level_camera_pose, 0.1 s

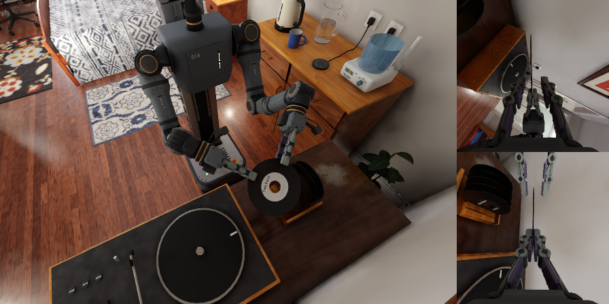R 49 559 278, 88 37 -29, 22 -86 -46, 1. L 152 555 329, -32 38 -87, 22 -86 -45, 32. Camera 890, -2 84 54, 100 3 0
R512640320588537471522414454001 L538639332468538413522414455032

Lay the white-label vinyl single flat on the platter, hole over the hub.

R512640319588537470521413455000 L539637337
